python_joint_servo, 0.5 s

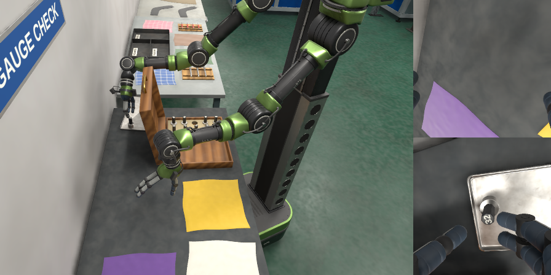R joints 20 36 49 47 -81 94, 679 -340 100, 4 11 -99, -50 -86 -11, 32, tips 0 -25 145, 12 24 147, -12 24 147. L joints 0 37 56 0 -105 0, 727 220 135, 48 0 -88, -88 0 -48, 126, tips 0 75 145, 12 -74 147, -12 -74 147. Torso joints 781. Base. Camera 919 875 1015, -38 -65 -66, -89 45 7
right.servo_j([0.354, 0.628, 0.861, 0.814, -1.406, 1.643])
right.gripper.move(0.032)
right.move_thumb(0.000, -0.025, 0.145)
right.move_index(0.012, 0.024, 0.147)
right.move_middle(-0.012, 0.024, 0.147)
left.servo_j([0.000, 0.641, 0.986, 0.000, -1.824, 0.000])
left.gripper.move(0.126)
left.move_thumb(0.000, 0.075, 0.145)
left.move_index(0.012, -0.074, 0.147)
left.move_middle(-0.012, -0.074, 0.147)
torso.move(0.781)
base.move(0.000, 0.000, 0.000)

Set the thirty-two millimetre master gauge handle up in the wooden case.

right.servo_j([0.352, 0.663, 0.720, 0.830, -1.332, 1.565])
left.servo_j([0.000, 0.642, 0.985, 0.000, -1.824, 0.000])
